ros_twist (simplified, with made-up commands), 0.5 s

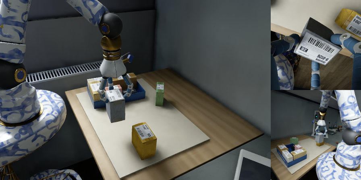R 350 -198 205, 1 -1 -100, -30 -95 1, 64, tips 0 -41 146, 35 20 146, -34 19 146. Base. Camera 6 -757 636, 53 66 -53, 79 -61 2

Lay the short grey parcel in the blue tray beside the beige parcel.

twist: {linear: {x: 0.104, y: 0.223, z: 0.000}, angular: {x: 0.00, y: 0.01, z: 0.03}}
gripper: {position: 0.049}
thumb: {thumb_x: 0.000, thumb_y: 0.000, thumb_z: 0.000}
index: {index_x: 0.000, index_y: 0.000, index_z: 0.000}
middle: {middle_x: 0.000, middle_y: 0.002, middle_z: 0.000}
cmd_vel: {linear: {x: 0.000, y: 0.000}, angular: {z: 0.000}}
